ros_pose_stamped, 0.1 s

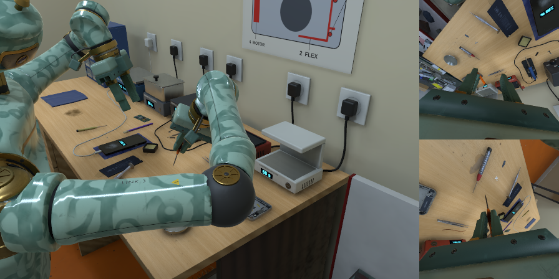R 517 3 115, -23 52 -82, -82 34 45, 9. L 433 114 220, 27 -21 -94, 66 75 2, 50. Base. Camera 219 -706 529, 42 78 -46, 87 -49 -2
right_pose: {position: {x: 0.5172, y: 0.0031, z: 0.1154}, orientation: {x: -0.489, y: 0.819, z: 0.298, w: 0.036}}
right_gripper: {position: 0.0093}
left_pose: {position: {x: 0.4326, y: 0.1139, z: 0.2203}, orientation: {x: 0.348, y: 0.922, z: -0.049, w: 0.165}}
left_gripper: {position: 0.0501}
base: {forward: 0.0000, left: 0.0000, turn_left: 0.000}

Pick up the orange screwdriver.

right_pose: {position: {x: 0.5052, y: -0.0039, z: 0.1200}, orientation: {x: -0.659, y: 0.686, z: 0.298, w: 0.079}}
right_gripper: {position: 0.0000}
left_pose: {position: {x: 0.4368, y: 0.0790, z: 0.2220}, orientation: {x: 0.393, y: 0.904, z: -0.023, w: 0.169}}
base: {forward: 0.0001, left: -0.0001, turn_left: 0.000}
